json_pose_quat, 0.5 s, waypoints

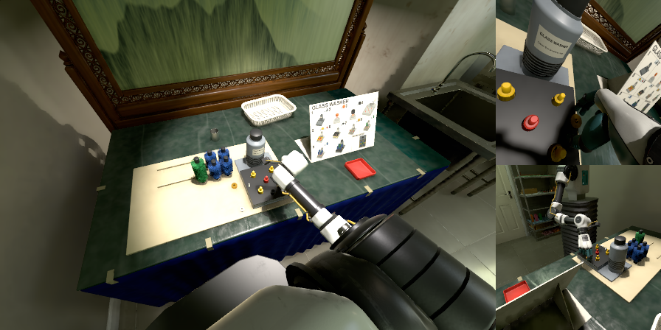R 419 -462 72, -1 0 -100, 75 -66 -1, 45, tips 15 17 125, 24 77 125, 6 76 125, -10 40 66, -21 39 59. Base. Head -32 49. Camera 63 -46 745, 55 -34 -76, -52 -85 0
{"arm": {"position": [0.419, -0.462, 0.072], "rotation": [0.002, -0.910, -0.415, 0.005], "gripper": 0.045, "thumb": [0.015, 0.017, 0.125], "index": [0.024, 0.077, 0.125], "middle": [0.006, 0.076, 0.125], "ring": [-0.010, 0.040, 0.066], "little": [-0.021, 0.039, 0.059]}, "base": [0.000, 0.000, 0.000], "head": [-0.550, 0.851]}

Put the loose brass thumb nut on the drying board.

{"arm": {"position": [0.419, -0.462, 0.073], "gripper": 0.014, "thumb": [0.015, 0.031, 0.125], "index": [0.023, 0.060, 0.126], "middle": [0.006, 0.061, 0.125], "ring": [-0.010, 0.041, 0.066], "little": [-0.022, 0.039, 0.059]}, "head": [-0.548, 0.850]}
